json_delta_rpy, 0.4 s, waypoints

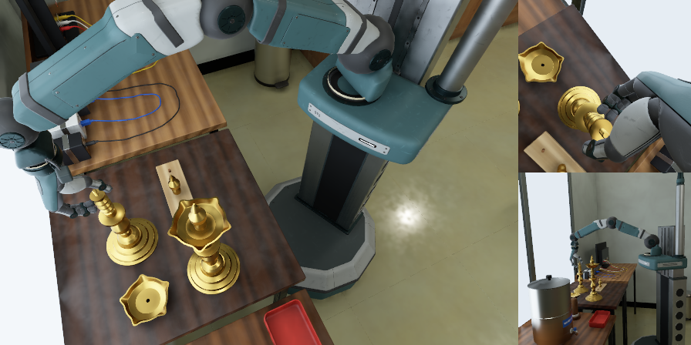R 611 -257 238, -57 19 -80, 76 -25 -60, 42, tips 15 18 125, 22 75 126, 4 75 125. Base. Camera 670 217 855, -43 -35 -83, -64 77 1

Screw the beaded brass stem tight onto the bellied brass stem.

{"arm": {"position": {"x": -2.1, "y": 3.0, "z": 0.2}, "rotation": {"roll": 0.0, "pitch": 0.0, "yaw": 53.6}, "thumb": {"thumb_x": 0.0, "thumb_y": -0.3, "thumb_z": 0.0}, "index": {"index_x": 0.0, "index_y": -0.2, "index_z": 0.0}, "middle": {"middle_x": 0.0, "middle_y": 0.1, "middle_z": 0.0}}}
